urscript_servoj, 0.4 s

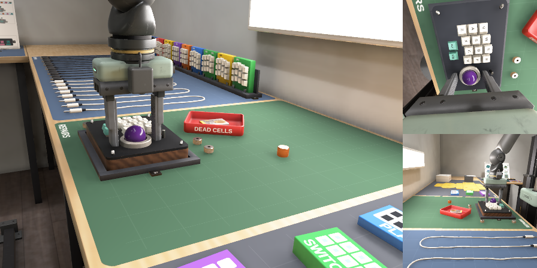R joints 57 27 -12 123 10 31 103, 205 -387 42, 0 0 -100, 2 -100 0, 59. Torso joints 482. Base. Camera -315 -247 235, 84 -42 -34, -43 -90 3
servoj([0.9943, 0.4729, -0.2013, 2.1403, 0.1773, 0.5410, 1.7916])
rq_move(119)
set_torso([0.482])
set_base([0.000, 0.000, 0.0000])

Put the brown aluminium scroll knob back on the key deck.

servoj([0.9899, 0.4629, -0.2062, 2.1382, 0.1734, 0.5551, 1.7950])
rq_move(108)
